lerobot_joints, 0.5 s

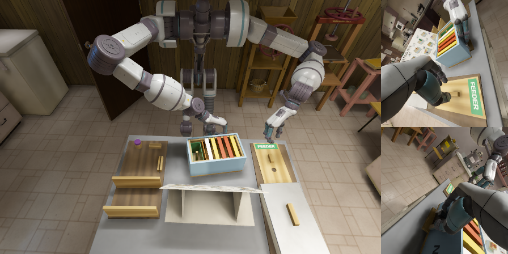R joints 120 25 -134 121 14 -16 47, 513 93 80, 31 14 -94, -17 98 9, 18, tips 32 26 153, 28 88 157, 8 40 100. L joints 25 72 -13 122 77 -55 -34, 567 364 151, 22 14 -97, -47 88 2, 31, tips 21 -32 153, 30 -84 155, 6 -84 154. Torso joints 503. Base. Camera 1238 -71 954, -68 0 -73, 1 100 0
{"right_j1.pos": 119.8, "right_j2.pos": 25.4, "right_j3.pos": -133.7, "right_j4.pos": 121.2, "right_j5.pos": 14.1, "right_j6.pos": -15.5, "right_j7.pos": 47.2, "right_grip.pos": 15, "right_thumb_x.pos": 31.5, "right_thumb_y.pos": 26.1, "right_thumb_z.pos": 153.0, "right_index_x.pos": 27.7, "right_index_y.pos": 87.7, "right_index_z.pos": 157.0, "right_middle_x.pos": 8.4, "right_middle_y.pos": 40.5, "right_middle_z.pos": 100.4, "left_j1.pos": 24.6, "left_j2.pos": 72.3, "left_j3.pos": -12.8, "left_j4.pos": 122.0, "left_j5.pos": 77.0, "left_j6.pos": -54.8, "left_j7.pos": -34.4, "left_grip.pos": 26, "left_thumb_x.pos": 21.4, "left_thumb_y.pos": -31.9, "left_thumb_z.pos": 153.2, "left_index_x.pos": 29.7, "left_index_y.pos": -83.6, "left_index_z.pos": 154.7, "left_middle_x.pos": 6.0, "left_middle_y.pos": -83.8, "left_middle_z.pos": 154.2, "t1.pos": 503.2, "forward.pos": 0.0, "left.pos": 0.0, "turn_left.pos": 0.0}

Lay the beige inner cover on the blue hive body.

{"right_j1.pos": 128.2, "right_j2.pos": 27.1, "right_j3.pos": -134.0, "right_j4.pos": 128.9, "right_j5.pos": 19.0, "right_j6.pos": -17.0, "right_j7.pos": 48.2, "right_grip.pos": 18, "right_thumb_x.pos": 30.0, "right_thumb_y.pos": 25.0, "right_thumb_z.pos": 153.0, "right_index_x.pos": 28.9, "right_index_y.pos": 92.1, "right_index_z.pos": 155.5, "right_middle_x.pos": 7.9, "right_middle_y.pos": 41.7, "right_middle_z.pos": 102.3, "left_j1.pos": 24.6, "left_j2.pos": 72.3, "left_j3.pos": -12.8, "left_j4.pos": 122.1, "left_j5.pos": 76.9, "left_j6.pos": -54.8, "left_j7.pos": -34.3, "left_grip.pos": 26, "left_thumb_x.pos": 21.8, "left_thumb_y.pos": -32.4, "left_thumb_z.pos": 152.8, "left_index_x.pos": 29.6, "left_index_y.pos": -83.4, "left_index_z.pos": 154.8, "left_middle_x.pos": 6.0, "left_middle_y.pos": -84.0, "left_middle_z.pos": 154.3, "t1.pos": 503.4, "forward.pos": 0.0, "left.pos": -0.1, "turn_left.pos": 0.0}
